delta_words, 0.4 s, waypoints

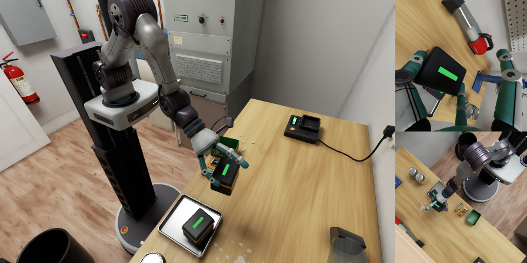R 63 406 332, 59 60 -55, -34 -43 -84, 102, tips 0 -65 121, 59 34 123, -34 20 128. Camera 630, -2 63 78, 100 4 0

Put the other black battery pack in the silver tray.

R left 95 down 17 near 16 cw 9 close 15t500516502i500500500m518490497
